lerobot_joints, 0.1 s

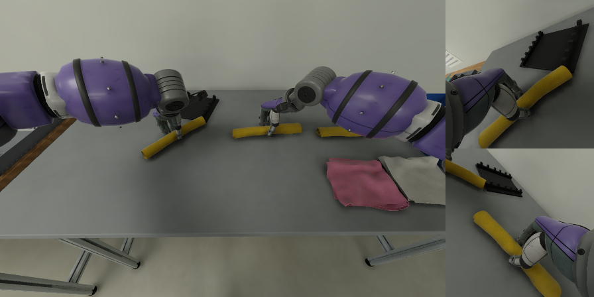R joints 110 44 -81 88 68 -55 23, 639 -158 878, 0 0 -100, 92 40 0, 23, tips 20 23 125, 21 62 126, 4 59 126, -13 55 121. L joints 125 34 -103 94 55 -86 103, 612 168 880, 0 0 -100, -78 -62 0, 23, tips 19 -22 125, 20 -61 126, 2 -58 127, -12 -55 122. Torso joints 359. Base. Head 0 46. Camera 187 0 1239, 70 0 -72, 0 -100 0
{"right_j1.pos": 109.8, "right_j2.pos": 44.1, "right_j3.pos": -81.3, "right_j4.pos": 87.5, "right_j5.pos": 67.8, "right_j6.pos": -55.3, "right_j7.pos": 23.4, "right_grip.pos": 23, "right_thumb_x.pos": 20.0, "right_thumb_y.pos": 23.0, "right_thumb_z.pos": 125.3, "right_index_x.pos": 21.0, "right_index_y.pos": 62.4, "right_index_z.pos": 126.1, "right_middle_x.pos": 3.9, "right_middle_y.pos": 58.6, "right_middle_z.pos": 126.2, "right_ring_x.pos": -13.0, "right_ring_y.pos": 55.2, "right_ring_z.pos": 121.2, "left_j1.pos": 124.8, "left_j2.pos": 33.9, "left_j3.pos": -103.2, "left_j4.pos": 93.9, "left_j5.pos": 55.5, "left_j6.pos": -85.6, "left_j7.pos": 103.2, "left_grip.pos": 24, "left_thumb_x.pos": 18.5, "left_thumb_y.pos": -21.6, "left_thumb_z.pos": 125.3, "left_index_x.pos": 20.5, "left_index_y.pos": -60.9, "left_index_z.pos": 126.2, "left_middle_x.pos": 2.5, "left_middle_y.pos": -57.7, "left_middle_z.pos": 126.7, "left_ring_x.pos": -12.5, "left_ring_y.pos": -55.0, "left_ring_z.pos": 122.1, "t1.pos": 358.5, "forward.pos": 0.0, "left.pos": 0.0, "turn_left.pos": 0.0, "pan.pos": 0.0, "tilt.pos": 45.9}

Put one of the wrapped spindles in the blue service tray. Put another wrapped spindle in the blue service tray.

{"right_j1.pos": 110.1, "right_j2.pos": 44.2, "right_j3.pos": -81.1, "right_j4.pos": 87.9, "right_j5.pos": 68.0, "right_j6.pos": -55.9, "right_j7.pos": 23.5, "right_grip.pos": 8, "right_thumb_x.pos": 18.8, "right_thumb_y.pos": 58.7, "right_thumb_z.pos": 112.4, "right_index_x.pos": 20.0, "right_index_y.pos": 42.4, "right_index_z.pos": 119.1, "right_middle_x.pos": 4.5, "right_middle_y.pos": 47.6, "right_middle_z.pos": 121.2, "right_ring_x.pos": -11.9, "right_ring_y.pos": 51.6, "right_ring_z.pos": 120.2, "left_j1.pos": 125.1, "left_j2.pos": 34.1, "left_j3.pos": -103.0, "left_j4.pos": 94.4, "left_j5.pos": 55.7, "left_j6.pos": -86.1, "left_j7.pos": 103.2, "left_grip.pos": 8, "left_thumb_x.pos": 18.0, "left_thumb_y.pos": -57.6, "left_thumb_z.pos": 113.1, "left_index_x.pos": 19.8, "left_index_y.pos": -40.6, "left_index_z.pos": 118.2, "left_middle_x.pos": 4.3, "left_middle_y.pos": -46.3, "left_middle_z.pos": 121.5, "left_ring_x.pos": -11.9, "left_ring_y.pos": -50.7, "left_ring_z.pos": 120.4, "t1.pos": 358.5, "forward.pos": -0.1, "left.pos": -0.2, "turn_left.pos": 0.0, "pan.pos": 0.0, "tilt.pos": 45.7}
